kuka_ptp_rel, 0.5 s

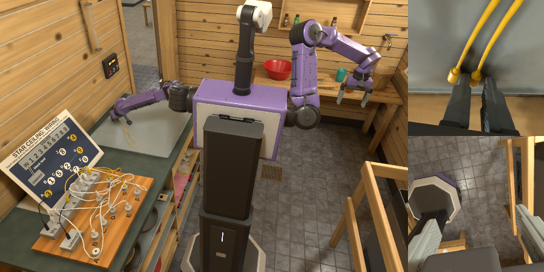R joints 156 -15 -54 116 52 -76 -43, 348 -472 361, 0 0 -100, 0 -100 0, 94. L joints 68 20 -64 68 -46 43 105, 381 797 30, 35 58 -73, -86 52 0, 18. Torso joints 838. Base. Camera -877 -84 1023, 76 19 -62, 24 -97 1

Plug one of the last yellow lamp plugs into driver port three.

R: PTP_REL {A1 -0.01, A2 -0.07, A3 0.06, A4 -0.01, A5 0.02, A6 -0.03, A7 0.09}
L: PTP_REL {A1 -0.12, A2 0.25, A3 0.19, A4 -0.45, A5 0.00, A6 -0.31, A7 0.07}
L: GRIP(0.0)
